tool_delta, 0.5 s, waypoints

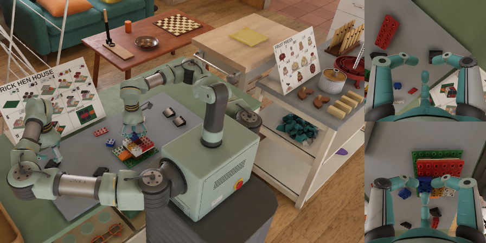R -149 1044 1115, 3 100 2, 20 1 -98, 28, tips 0 -23 131, 19 11 132, -19 11 131. L -446 1014 937, 0 100 0, -95 0 -31, 32, tips 0 24 132, 21 -12 132, -20 -12 132. Base. Camera 1965, 4 65 76, 100 -6 0

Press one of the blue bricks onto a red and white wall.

R489497483500500491502t500500500i500500500m498502501 L500500500500500500501t500500500i499500500m500500500 B500500500
